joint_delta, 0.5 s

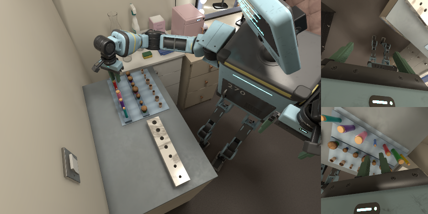R joints 85 72 -38 83 77 -113 -14, 462 -568 169, 0 0 -100, 32 -95 0, 26. L joints 146 43 -81 114 125 -107 78, 362 178 343, 0 0 -100, 0 -100 0, 110. Torso joints 430. Base. Camera 758 58 818, -41 -40 -82, -69 73 -1

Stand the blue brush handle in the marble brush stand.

R512492480485491514484500 L514504483499504505491500 B500500500
